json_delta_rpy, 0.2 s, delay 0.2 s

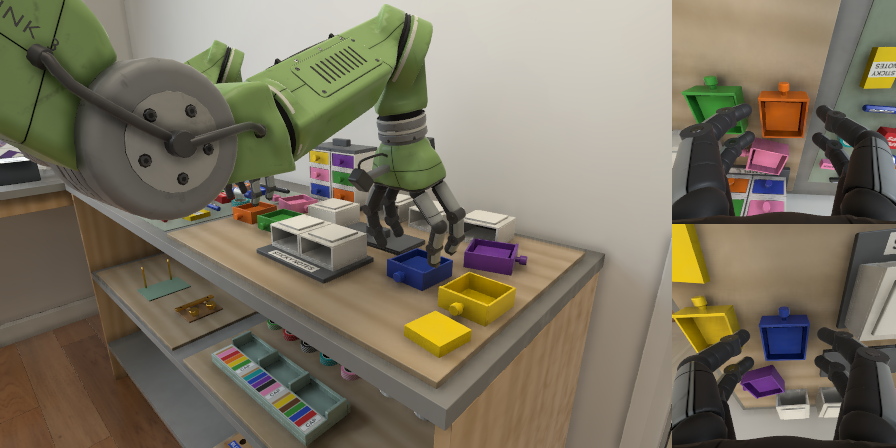R 504 -168 68, 20 -1 -98, 6 100 0, 75, tips 18 -46 147, 18 45 147, -18 45 146, -18 -46 147. L 508 259 67, 13 1 -99, -6 100 0, 72, tips 18 43 147, 18 -44 147, -18 -44 147, -18 44 147. Base. Camera 56 -479 275, 66 69 -32, 72 -70 -2

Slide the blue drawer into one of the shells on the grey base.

{}
